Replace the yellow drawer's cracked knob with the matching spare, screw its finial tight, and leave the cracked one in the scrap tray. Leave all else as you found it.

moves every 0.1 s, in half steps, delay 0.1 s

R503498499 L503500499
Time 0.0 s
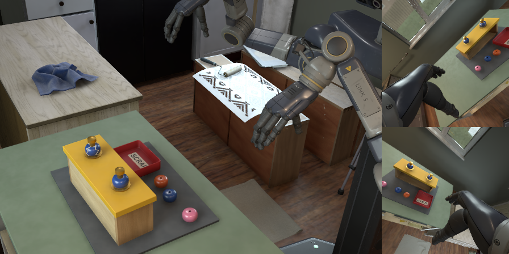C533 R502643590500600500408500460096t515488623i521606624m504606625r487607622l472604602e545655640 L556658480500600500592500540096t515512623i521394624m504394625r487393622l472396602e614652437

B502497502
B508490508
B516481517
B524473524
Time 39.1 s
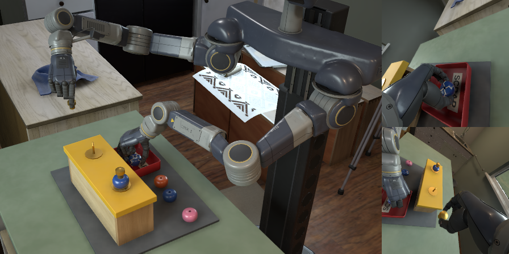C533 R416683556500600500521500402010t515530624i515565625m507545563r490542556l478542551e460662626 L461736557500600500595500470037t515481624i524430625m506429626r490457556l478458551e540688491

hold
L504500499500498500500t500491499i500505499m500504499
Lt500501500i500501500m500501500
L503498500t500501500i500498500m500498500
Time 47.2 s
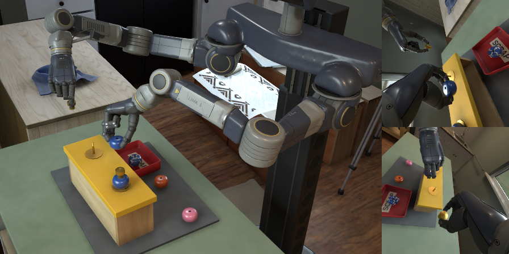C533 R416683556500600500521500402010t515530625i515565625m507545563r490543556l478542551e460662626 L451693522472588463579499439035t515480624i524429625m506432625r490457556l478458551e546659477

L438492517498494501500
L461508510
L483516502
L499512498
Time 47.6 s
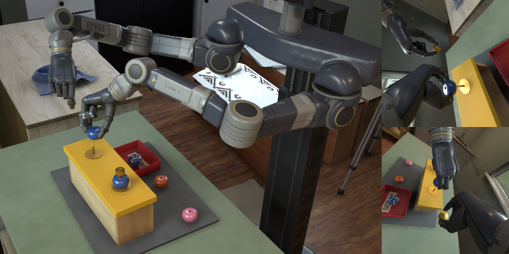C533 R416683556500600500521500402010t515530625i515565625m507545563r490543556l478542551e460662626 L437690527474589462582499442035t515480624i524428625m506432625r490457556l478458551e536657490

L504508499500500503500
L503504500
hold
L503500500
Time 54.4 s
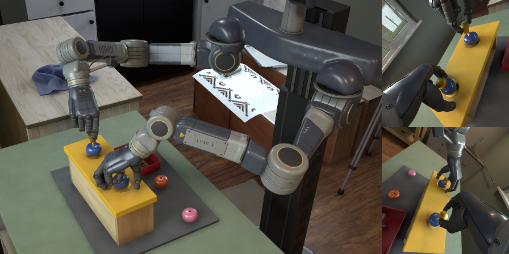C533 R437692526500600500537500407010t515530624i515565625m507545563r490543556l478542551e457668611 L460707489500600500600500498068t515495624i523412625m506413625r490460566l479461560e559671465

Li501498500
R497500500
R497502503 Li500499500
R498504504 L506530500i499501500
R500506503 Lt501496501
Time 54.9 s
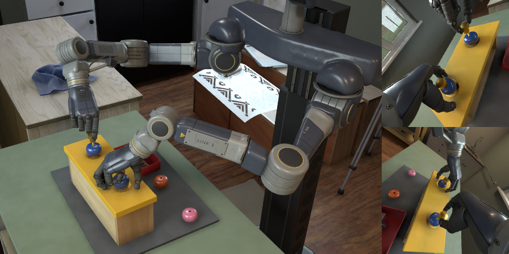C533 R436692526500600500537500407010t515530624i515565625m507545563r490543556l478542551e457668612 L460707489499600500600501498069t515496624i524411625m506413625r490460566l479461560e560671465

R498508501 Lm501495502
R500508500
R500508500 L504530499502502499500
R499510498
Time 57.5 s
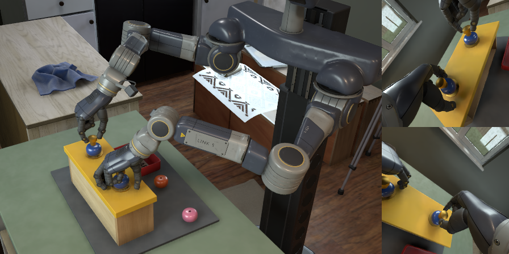C533 R437695526499600500415499447012t514529624i515568625m507545563r490543556l478542551e459656619 L460706489499600500600501497069t515495625i523411625m506411625r490460566l479461560e560671464

Rt500491500i500508500m500499503r500499502l500499501
R497502500t500490500i500509500m500500506r500497503l501498504
Ri500506500m500499507r500498506l500499503
Rm499500506r500499504l501498505
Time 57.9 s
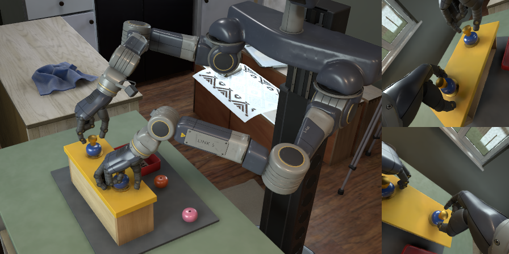C533 R437695526499600500415500447025t514520624i515576625m507544567r490541558l478541553e459656619 L461706489499600500600501497069t515495625i523411625m506411625r490460566l479461560e560671464

Rm499500505l500500503
R505498512500498500500t501499500r500500502l500500503 Lm501495501
R515496535500496500500m500500502r500500502l500500502
R521494545500494500500 Lt499497500
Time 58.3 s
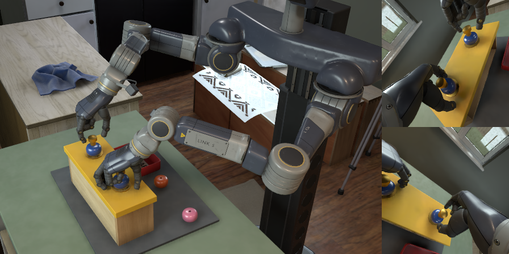C533 R438695529499600500416499446028t515517624i515577625m506544573r490541562l478540557e459656620 L461706489499600500600501497069t515495625i523411625m506411625r490460566l479461560e560671464

R522496537500492500500r500500502
R524500516502492499500i501496500r500500502l501500501e506498519
R529502493502492499500i501497500r500500502e500494500 Lt500496500
R527502476500492500500i501497500r500500502e495496483 Lm501495501
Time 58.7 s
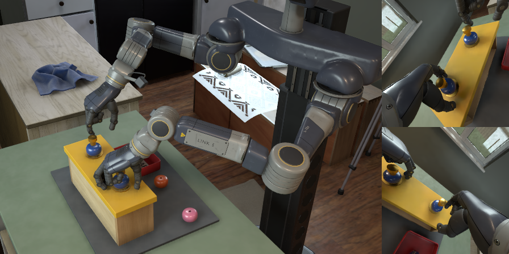C533 R442694535499600500418500442028t515517624i514578625m506544574r490541565l479540559e461657628 L461707489499600500600501498069t515495624i523411625m506411625r490460566l479461560e560671464

R522502462499490498500l500499501e492500473
R506502458502490499500e491500468
R487502467502492499500i501504500e493500474
R474502486500492500500i500504500 L503530500m501496501
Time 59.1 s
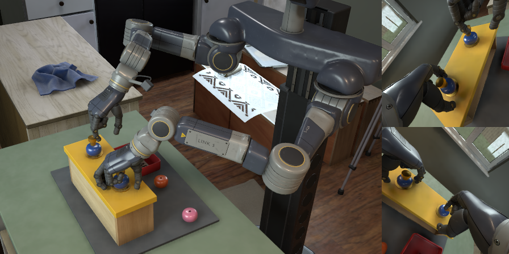C533 R445694528500600501422500437027t515517624i515574625m506544574r490540566l479539560e460656623 L461707489499600500600501497069t515495624i523411625m506411625r490460566l479461560e560671464

R468502506500492500500i500502500
R472500522500494500500i499501500
R474500534500494500500
R485502540500494500500i498495500 Lm500497502
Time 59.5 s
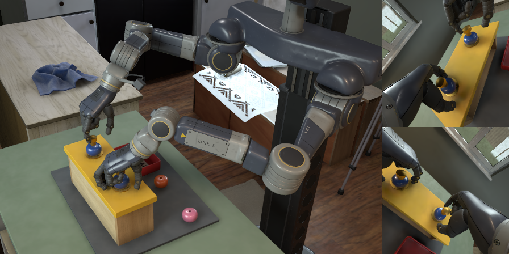C533 R440694529500600500426500432031t515517624i516583626m506544574r490540566l479539560e460658624 L461707489499600500600501497069t515494624i523411625m507411625r490460566l479461560e560671464

R503502537500494500500i499492500
R521500521500492500500i500491500
R531500499500492500500i500493500e502498506 Lt500496501
R531502481500492500500i501495500e498492494
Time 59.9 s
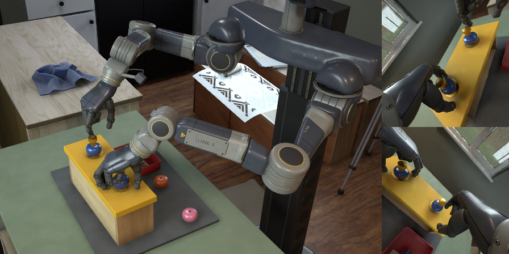C533 R441694536500600500430500429028t515517624i514576625m506544574r490540566l479539560e462660632 L460707490499600500600501497069t514495624i523411625m506412625r490460566l479461560e560671464

R525502468500492500500
R511502464502492499500i501502500 Lm502496501
R494502468502492499500i500503500
R479502482500492500500i500504500
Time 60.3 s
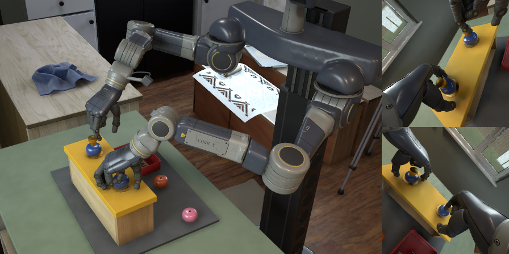C533 R445694530500600500434500424026t515517624i515573625m506544574r490540566l479539560e461659628 L461706489499600500600501497069t515495625i523411625m506411626r490460566l479461560e560671464

R469500501500492500500i500503500
R466500516500494500500i500504500 Lt500496500
R465500530498496501500i498504500 Lm501497501
R475502538500494500500
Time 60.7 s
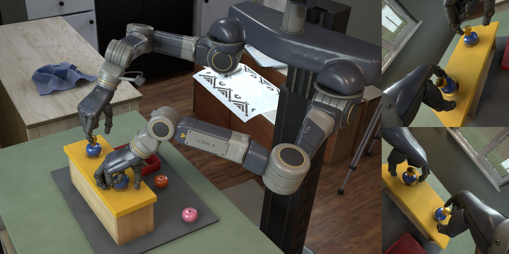C533 R440694530500600500440500420030t515517624i517582626m506544574r490540566l479539560e460661627 L461706489499600500600501497068t516494624i523411625m507410625r490460566l479461560e560671464

R495502539500494500500i498494500 Lm500498501
R515500527500494500500i500492500e511500528
R531500508500492500500i500493500 Lt499496501
R535500488502492499500i501494500
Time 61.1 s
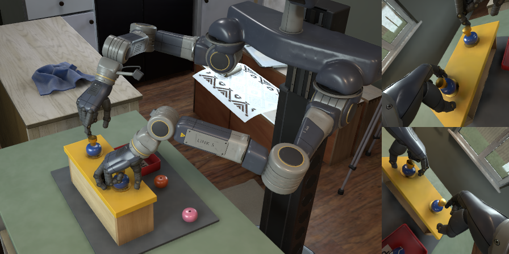C533 R439694537499600500443499418029t515517624i513579625m506544574r490540566l479539560e463663634 L460707489499600500600501497069t515495624i523411625m506412625r490460566l479461560e560671464

R533502471502492499500 Lt500495501
R521502463500490500500
R501502465500490500500i501503500 Lt502497500i500501500m501499501
R482502476500492500500i500504500 Lt502493500i500504500m500504500r500500499l500500499
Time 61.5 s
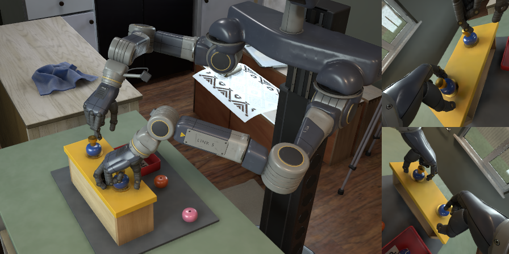C533 R444695532500600500449500414026t515517624i515572625m506543574r490540566l479539560e462663631 L461707490499600500600501497069t514495625i523411625m507410625r490460566l479461560e560671464

R469502492500494500500i500503500 Lt501487500i500507500m499508500r500500497l500500497
R465500509500494500500i500504500e500504506 Lt501484500i500507500m499509500l501500497
R463500525500494500500i499503500e505502514 Lt501488500i500503500m500507500r500500497
R471502534500494500500i498498500 Lt501492500i500499500m500502500r500500497l501499498
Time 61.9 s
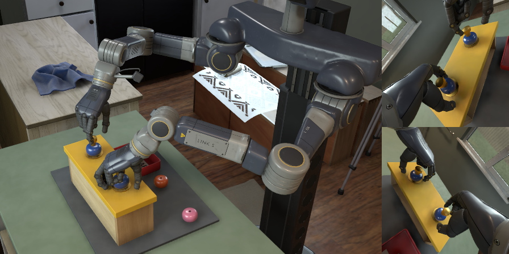C533 R439695530500600500454500411030t515517624i516581626m506544574r490540566l479539560e461664628 L461707490500600500600500497063t515493624i524417625m506415625r490460563l479461557e560671464

R490500538500494500500i498494500 Lt501494500l500500498
R509500529500494500500i500492500 Lt500496500i500497500m500499500r500500497l500500498
R527500513500492500500i501491500 Lt501496500m500498500r500499498l500499498
R536502495500492500500i501493500 Lt501497501m500497501r499499500l500499500
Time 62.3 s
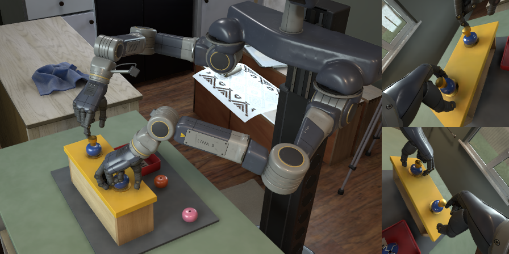C533 R437695537500600500458499409029t515517624i513579625m506544574r490540566l479539560e463666633 L461707490499600500600501497063t514495624i523417625m506416624r490460560l479460555e560671464

R538502477502490499500i502495500 Lt501497501i500495501r499499502l500500501
R526502466502490499500 Lt501497501l500501502
R506502465500492500500i501504500 Lt502498500r500500502
R488502474500492500500i500504500 Lr500500502l501501502
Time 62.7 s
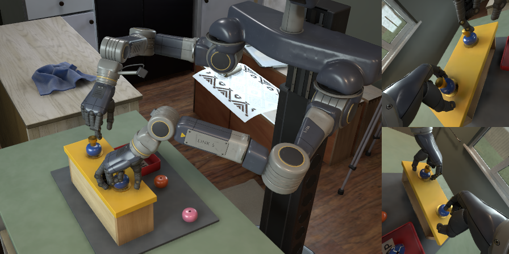C533 R443695534500600500463500407025t515517624i515571625m506543574r490540566l479539560e462666632 L461707490499600501600501497064t514494624i523416626m506414625r490459561l478460556e560671464

R472500490500492500500i500504500e495498486 Lt501499500
R468500491500494500500e495496486 Lm500498500r500500502
R470504478i498503500e492494475 Ll500500501
R482506476e493498477
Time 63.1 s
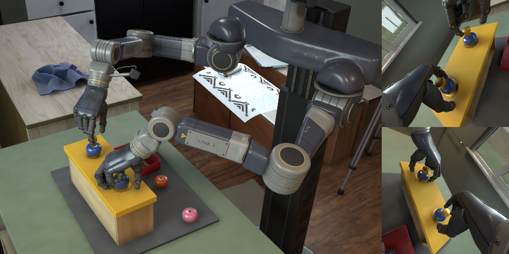C533 R438695529500600500469500405028t515517624i516577625m506544574r490540566l479539560e460666627 L461707490499600501600501497064t514494624i523416626m506414625r490459564l479461558e560671464

R494502487i499500500
hold
R500502500
hold
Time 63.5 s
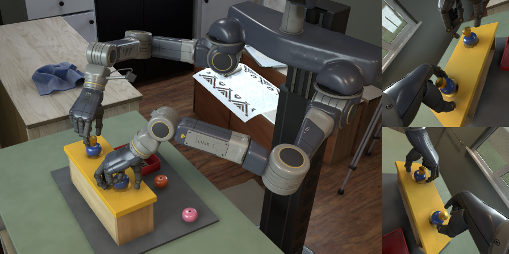C533 R437695527500600500469500405028t515517624i515577625m506544574r490540566l479539560e460666624 L461707490499600501600501497065t514495624i523417626m506413625r490459564l479461558e560671464

R495500512
R490496538
R490494549
R497498542
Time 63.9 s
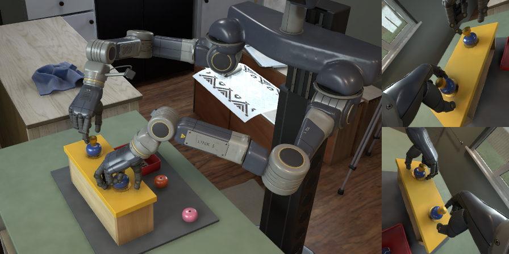C533 R435695532500600500469500405029t515517624i514580625m506544574r490540566l479539560e460666627 L461707490499600501600501497065t514495624i523417626m506413625r490459564l479461558e560671464

R511502528i501495500
R527502513
R537502497i502495500e502494506
R542502479e498490494
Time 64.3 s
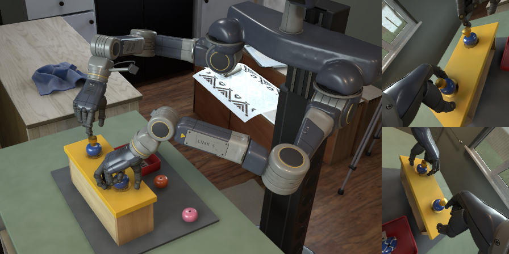C533 R437695538499600500468500405027t515517624i514576625m506543574r490540566l479539560e463668634 L460707490499600501600501497066t514496624i523418626m506413625r490459564l479461558e560671464

R531500465i502501500
R510502462i501503500
R488502471i500504500
R473500487
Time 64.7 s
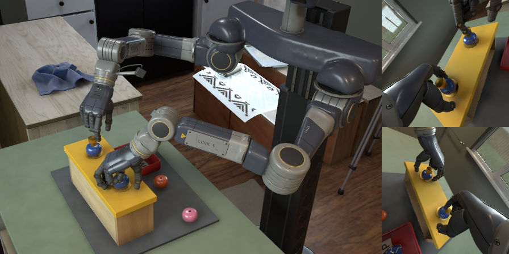C533 R443695532500600500469500405026t515517624i516574625m506544574r490540566l479539560e462666631 L461707490499600501600501497065t514495624i523417626m506412625r490459564l479461558e560671464

R464500502i499503500
R461500516i498502500
R471502528i498497500
R489502533i498494500
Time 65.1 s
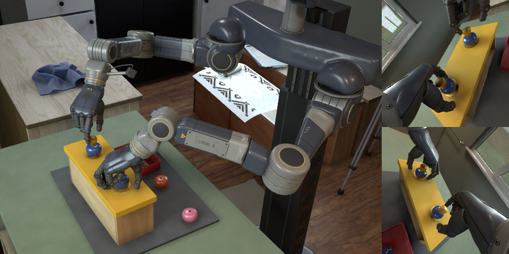C533 R436695532500600500469500405031t515517624i515583625m506544574r490540566l479539560e461667628 L461707490499600501600501497065t514495624i523416626m506412625r490459564l479461558e560671464

R509500529i499492500e510496526
R529500517i500492500
R538502498
R541502480i502496500
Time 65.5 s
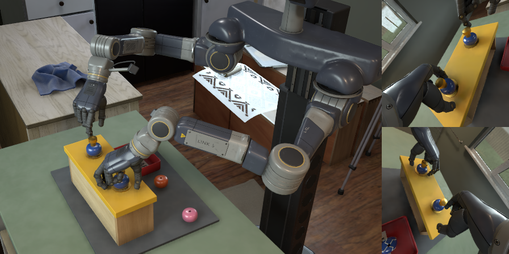C533 R438695538499600500468500405027t515517624i514575625m506543574r490540566l479539560e463667634 L460707490499600501600501497066t514495624i523417626m506413625r490459564l479461558e560671464

R528502468
R511502464i501503500
R491500471i500505501
R473500487i500505500
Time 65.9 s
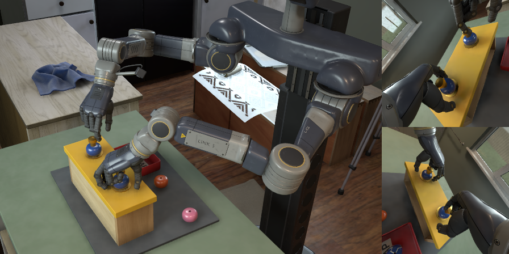C533 R442695531500600500469500405026t515517624i516573625m506544574r490540566l479539560e462667630 L461707490499600501600501497065t514495624i523417626m506412625r490459564l479461558e560671464

R464500502i499504500
R459502517i498503500e501496504
R470502529
R488500535i499495500
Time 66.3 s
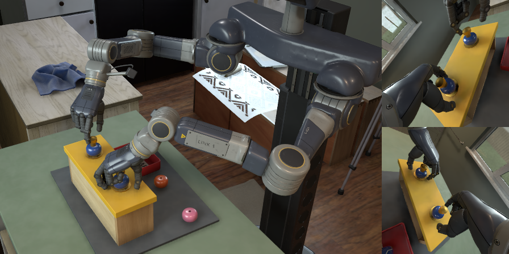C533 R436695532500600500469500405031t515517624i515583626m506544574r490540566l479539560e461666628 L461707490499600501600501497065t514494624i523416626m506412625r490459564l479461558e560671464

R509500529i500493500
R530502516i500494500
R538502498
R541502480i502496500
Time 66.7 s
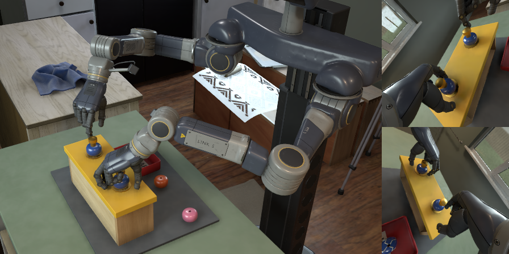C533 R437695538499600500467500405027t515517624i514576625m506543574r490540566l479539560e463667634 L460707490499600501600501497066t514495624i523417626m506413625r490459564l479461558e560671464

R532502467
R512502463i501504500
R491500471i500505500
R473500487i500504500e495492486
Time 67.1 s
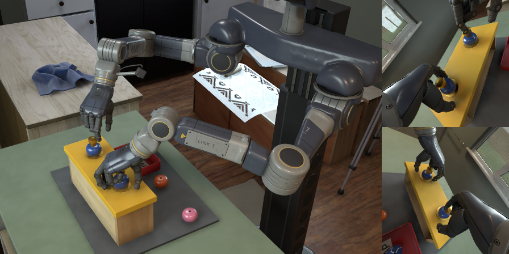C533 R442695531500600500469500405026t515517624i516574625m506544574r490540566l479539560e461667630 L461707490499600501600501497065t514495624i523417626m506412625r490459564l479461558e560671464

R468502488i499503500
R470506478i498504500
R480506477
R492504485i499500500
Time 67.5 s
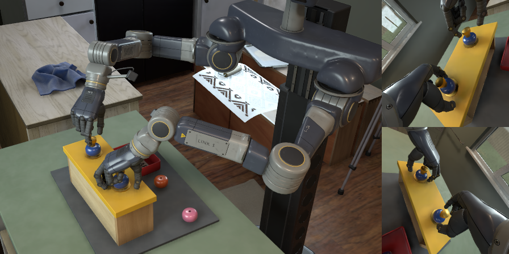C533 R437696527500600500469500405028t515517624i515578625m506544574r490540566l479539560e460666626 L461707490499600501600501497065t514494624i523416626m506412625r490459564l479461558e560670464

Ri500499500
R500500500
hold
R500500500500492500500t500504500i500495500
R500500500500476500500
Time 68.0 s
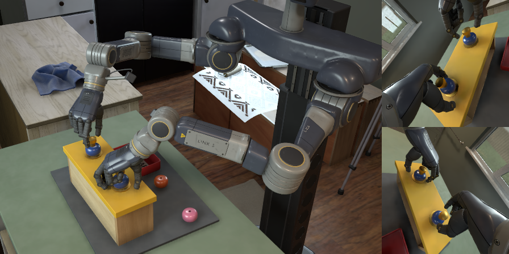C533 R436696527500600500469500405028t515517624i515577625m506544574r490540566l479539560e460666624 L461707490499600501600501497065t514494624i523416626m506413625r490459564l479461558e560670464

R500500500500452500500t500504500i500495500
R500502500500426500500t500503500i500495500
R500502497500410500500t500503500i500495500e488510441
R500502497500404500500t500503500i500495500
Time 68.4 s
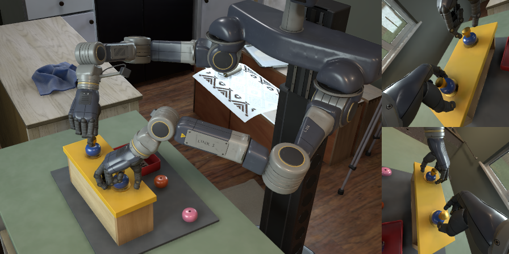C533 R436696527500600500496500400022t515521624i515572625m506544574r490540566l479539560e459670620 L461707490499600501600501497065t514494624i523416626m506413625r490459564l479461558e560670464

R499498498501402502500t500503500i500495500
R499500498501404502500t500503500i500495500e495468398
R500500497500418500500t499503500i500495500
R500500500500442500500t499504500i500495500
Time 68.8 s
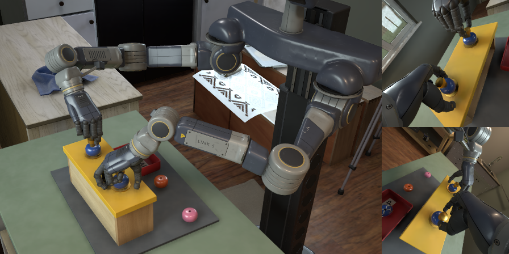C533 R436696527500600500571500429015t516525624i515566625m506544574r490540566l479539560e457667601 L460707490499600501600501497065t514494624i523416626m506413625r490459564l479461558e560671464

R498502501500466500500t499499500i500495500
R496502498
R496502498501508502500t500504499i501495498r500500499l500500499
R497502500501526502500t500506499m500500497r500500497l500500498
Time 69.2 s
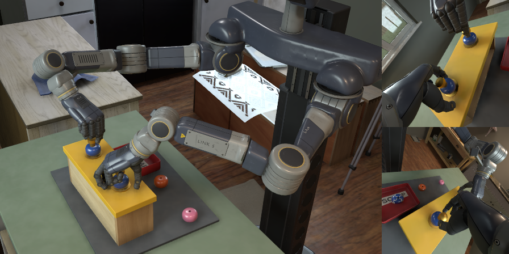C533 R436696527500600499588499453013t515525624i515563626m506544574r490540566l479539560e458663591 L461707490499600501600501497065t514494624i523416626m506413625r490459564l479461558e560671464

R497502500500548500500l501500497e492514558
R496502501500576500500m500500497r500500497
R498502501500592500500t502504500m500500497r500500497l501501498
R498500501500598500500t503503500m500500497l500501498e507516595
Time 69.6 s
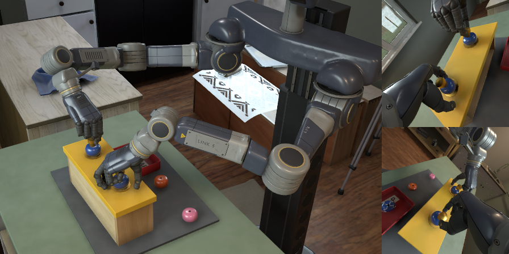C533 R436696526500600500566501425011t514527624i516563625m506544571r490540563l479539557e457667603 L461707490499600501600501497065t514494624i523416626m506412625r490459564l479461558e560671464

R497500500498600501500r499501498
R494502500498600501500
R496502501497598500500t500502499i500495499m500500499e509474550
R496500501498594501500l500500499
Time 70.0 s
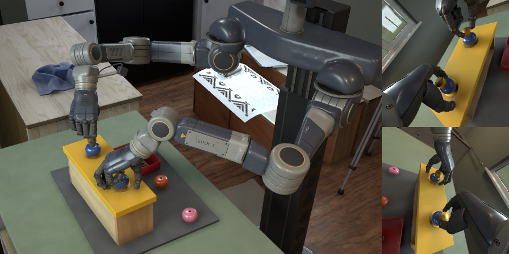C533 R437696526500600501498501400011t516528624i516563625m506544568r490541561l479540555e459668620 L461707490499600501600501497065t514494624i523416626m506412625r490459564l479461558e560671464

R497500503500594500500e500476503
R494502502500596500500
R493502504498588501500t500502500
R492500507500568503500
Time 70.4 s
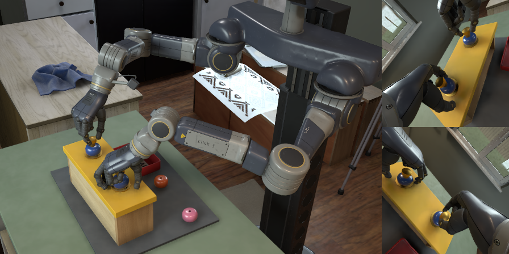C533 R437696525501600500433501426009t516529623i516563625m506544568r490541560l478540554e459662622 L461707490499600501600501497065t515494624i523416626m506412625r490459564l479461558e560671464

R497500505501546502500
R498500507503524500500
R497500508
Rt500501500
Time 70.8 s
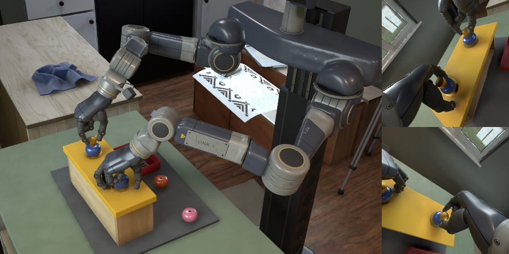C533 R436696525500600499411500454009t515529624i516563626m506544568r490541560l478540554e458658616 L461707490499600501600501497065t515494624i523416626m506412625r490459564l479461558e560671464

hold
Ri500496499
R497502508500500500500t500501500i500499500
Rt500499500i500501500
Rt499497500i500502500
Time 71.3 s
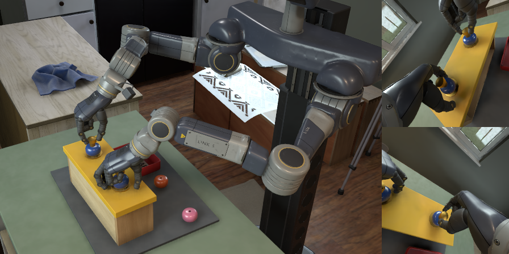C533 R436696526500600499411500454010t516529624i516565626m506544568r490541560l478540554e458658616 L461707490499600501600501497065t515494624i523416626m506412625r490459564l479461558e560671464

R498502501503498500500t499496500i500502500
R498502501501484502500t500495500i500505499m500500501r500500501l500500501
R500502500500464500500t500497500m500500502r500500502l500500502
R500502500500438500500t500498500i499503499m500501503r500499503l500499504e506524534 Le503514500
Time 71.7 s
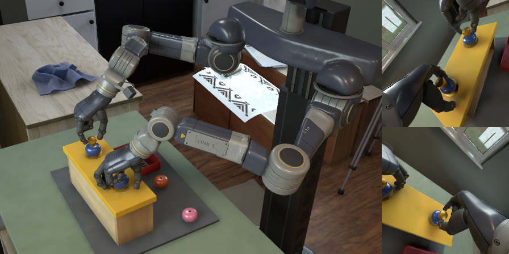C533 R436696527499600500416500446017t515525624i516569626m506544568r490541561l478540555e458659618 L461707490499600501600501497065t514494624i523416626m506412625r490459564l479461558e560671464

R499500498500418500500m500500505r500499503l501499503
R499500498499412498500r500499503l501499502
R499502498500418500500m500499503l501500502e501536502
R499500498500438500500r500500502
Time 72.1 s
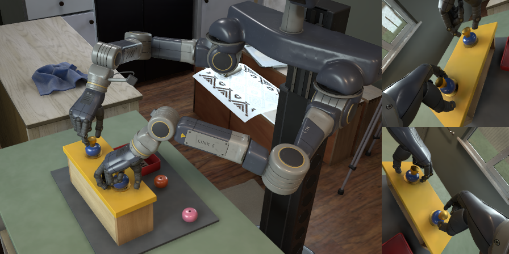C533 R436696527500600500461500408019t515523624i515571625m506544573r490540565l479539558e459666624 L461707490499600501600501497065t514494624i523416626m506412625r490459564l479461558e560671464

R499500498500460500500m500500501
R500502500500480500500
R500500500
hold
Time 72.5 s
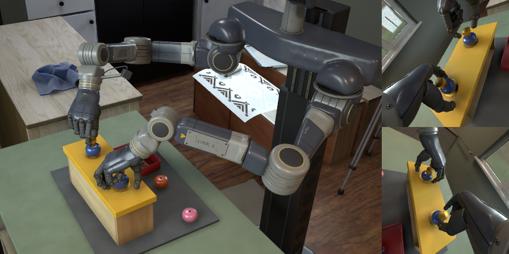C533 R436696527500600500486500401019t515523624i515571625m506543574r490540566l479539560e459670622 L461707490499600501600501497065t514494624i523416626m506412625r490459564l479461558e560671464

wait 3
R499504498
hold
hold
R502500499500502500500t500501500
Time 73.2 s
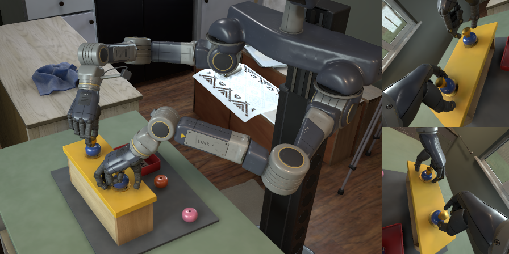C533 R436696526500600500486500401019t515523624i515571625m506543574r490540566l479539560e459670622 L461707490499600501600501497065t514494624i523416626m506412625r490459564l479461558e560671464

Rt500504500i500496500
hold
Rt500504500
Rt500503500i500496500
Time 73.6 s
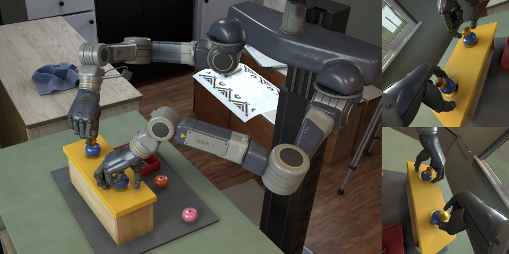C533 R436696526500600500485500401015t515526624i515569625m506543574r490540566l479539560e459670622 L461707490499600501600501497065t514494624i523416626m506412625r490459564l479461558e560671464

Rt500503500
Rt500503500i500496500
Rt500499500i500501500
Rt500509498i501491498m500500499r500500499l500500499
R499500498500502500500t502520494i503481494m500500497r500500497l500500497
R499500498500514500500t502527490i504474490l501500497
R499500498501532502500m500500497r500500497e502484511
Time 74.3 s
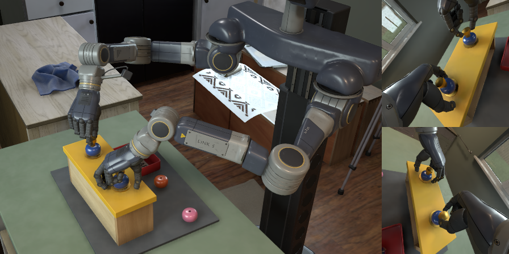C533 R436696526500600500485500401010t515529624i516565625m506543573r490540566l479539559e459670622 L461707490499600501600501497065t514494624i523416626m506412625r490459564l479461558e560671464

R500500500501550502500t503527489i504474489m500500497r500500497l501501497
R499500498500562500500m500500497e501466510
R497500500500556500500t506527490m500500497r500500497
R497500500500542500500i505475490m500500497r500501497l500500498
